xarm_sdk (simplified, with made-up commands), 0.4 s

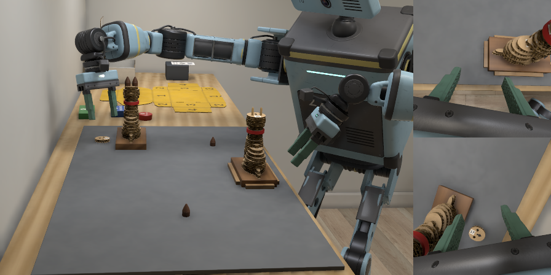R 584 -526 114, 7 26 -96, 97 -26 0, 62. L 528 49 103, 29 -50 -82, -86 -50 0, 70. Base. Camera 1667 524 515, -80 -52 -30, -55 83 4
right.set_servo_cartesian([583.9, -526.5, 114.0, 180.0, -15.8, 74.8])
right.set_gripper_position(482)
left.set_servo_cartesian([527.9, 48.8, 103.3, 179.9, -35.2, -59.7])
left.set_gripper_position(543)
base.move(0.0, 0.0, 0.0)

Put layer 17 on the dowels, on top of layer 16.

right.set_servo_cartesian([534.9, -585.1, 75.7, 180.2, -15.1, 90.0])
left.set_servo_cartesian([527.9, 48.8, 103.3, 180.1, -35.0, -59.7])
base.move(0.2, 0.1, 0.0)
